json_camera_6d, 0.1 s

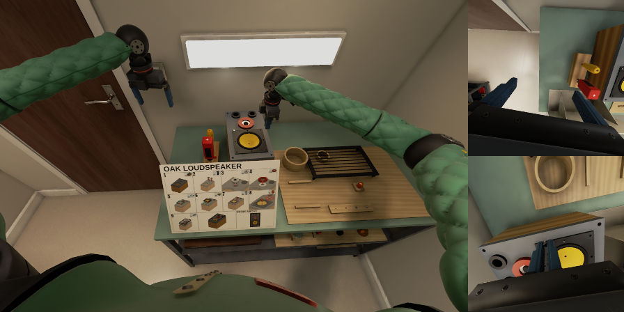R 149 -138 824, 0 63 78, 8 77 -63, 8. L -302 -207 713, 0 63 78, 99 10 -8, 110. Base. Camera 780, 0 -63 -78
{"right": {"position": [0.149, -0.138, 0.824], "rotation": [0.997, -0.062, 0.053, 0.081, 0.774, -0.628], "gripper": 0.008}, "left": {"position": [-0.302, -0.207, 0.713], "rotation": [0.130, -0.770, 0.625, 0.991, 0.102, -0.082], "gripper": 0.110}, "base": [0.000, 0.000, 0.000]}

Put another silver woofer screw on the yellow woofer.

{"right": {"position": [0.129, -0.150, 0.838], "rotation": [0.996, -0.067, 0.059, 0.089, 0.776, -0.624], "gripper": 0.000}, "left": {"position": [-0.302, -0.208, 0.713], "rotation": [0.130, -0.771, 0.624, 0.991, 0.102, -0.081], "gripper": 0.110}, "base": [0.000, 0.000, 0.000]}
